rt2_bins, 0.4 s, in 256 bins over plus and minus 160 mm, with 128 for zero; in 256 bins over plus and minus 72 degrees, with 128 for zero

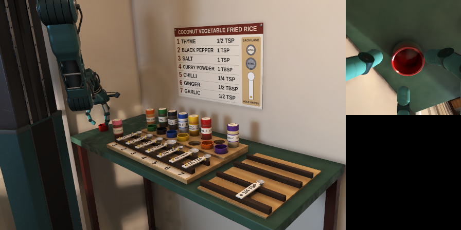R -92 430 48, 0 0 -100, -1 -100 0, 62, tips 0 -39 152, 34 20 153, -34 20 152. Base. Camera 703 -850 479, -30 91 -28, 95 29 -7

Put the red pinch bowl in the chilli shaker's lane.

0 132 124 114 128 128 128 172 128 134 128 124 125 128 132 125 128 128 128 128
